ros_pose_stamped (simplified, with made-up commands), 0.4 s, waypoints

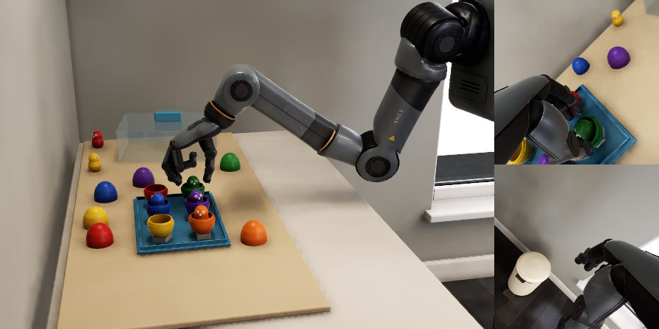R 428 -183 991, 0 0 -100, 100 0 0, 96, tips 17 -13 122, 29 106 123, 6 107 125, -18 107 121. L 249 667 901, -1 0 -100, -34 -94 1, 43, tips 16 -16 124, 26 -76 125, 6 -75 125, -13 -41 61. Base. Camera -968 1015 1386, 88 -34 -34, -36 -93 -1
right_pose: {position: {x: 0.4281, y: -0.1829, z: 0.9908}, orientation: {x: -0.707, y: -0.707, z: 0.000, w: 0.000}}
right_gripper: {position: 0.0960}
right_thumb: {thumb_x: 0.0169, thumb_y: -0.0127, thumb_z: 0.1219}
right_index: {index_x: 0.0291, index_y: 0.1060, index_z: 0.1235}
right_middle: {middle_x: 0.0056, middle_y: 0.1070, middle_z: 0.1246}
right_ring: {ring_x: -0.0180, ring_y: 0.1068, ring_z: 0.1211}
left_pose: {position: {x: 0.2492, y: 0.6665, z: 0.9007}, orientation: {x: 0.985, y: -0.173, z: -0.005, w: 0.003}}
left_gripper: {position: 0.0430}
left_thumb: {thumb_x: 0.0163, thumb_y: -0.0161, thumb_z: 0.1240}
left_index: {index_x: 0.0262, index_y: -0.0762, index_z: 0.1251}
left_middle: {middle_x: 0.0056, middle_y: -0.0750, middle_z: 0.1246}
left_ring: {ring_x: -0.0133, ring_y: -0.0412, ring_z: 0.0612}
base: {forward: 0.0000, left: 0.0000, turn_left: 0.000}

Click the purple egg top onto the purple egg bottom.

right_pose: {position: {x: 0.4280, y: -0.1833, z: 0.9904}, orientation: {x: -0.707, y: -0.707, z: 0.000, w: 0.000}}
right_thumb: {thumb_x: 0.0168, thumb_y: -0.0127, thumb_z: 0.1219}
right_index: {index_x: 0.0291, index_y: 0.1059, index_z: 0.1235}
left_pose: {position: {x: 0.2911, y: 0.6847, z: 0.9241}, orientation: {x: 0.985, y: -0.173, z: -0.005, w: 0.002}}
left_gripper: {position: 0.0574}
left_thumb: {thumb_x: 0.0172, thumb_y: -0.0089, thumb_z: 0.1240}
left_index: {index_x: 0.0265, index_y: -0.0837, index_z: 0.1252}
left_middle: {middle_x: 0.0056, middle_y: -0.0832, middle_z: 0.1245}
left_ring: {ring_x: -0.0133, ring_y: -0.0402, ring_z: 0.0655}
